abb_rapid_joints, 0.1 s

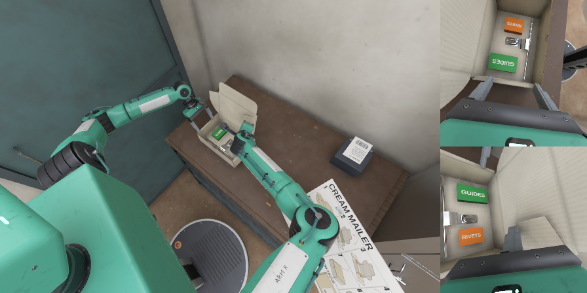R joints 69 -4 -106 74 26 -38 2, 605 259 158, 51 56 -65, 72 13 68, 0. L joints 6 56 -16 92 81 -76 -75, 495 439 109, 7 -44 -90, -99 -16 0, 89. Torso joints 867. Base. Camera 291 -153 1004, 18 43 -88, 78 -61 -14
T_ROB_R: MoveAbsJ [69.0,-4.2,-106.0,73.7,25.5,-37.9,2.4], vmax, fine, tool0;
T_ROB_R: g_MoveTo 0.0;
T_ROB_L: MoveAbsJ [6.4,56.3,-15.8,92.0,81.5,-76.2,-75.1], vmax, fine, tool0;
T_ROB_L: g_MoveTo 89.4;
Set_torso [867.0];
Set_base [0.0,0.0,0.0];

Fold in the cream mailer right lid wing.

T_ROB_R: MoveAbsJ [69.3,-3.5,-106.2,77.3,25.6,-40.8,4.0], vmax, fine, tool0;
T_ROB_L: MoveAbsJ [5.9,55.5,-16.8,91.3,79.9,-75.2,-75.3], vmax, fine, tool0;
T_ROB_L: g_MoveTo 90.1;
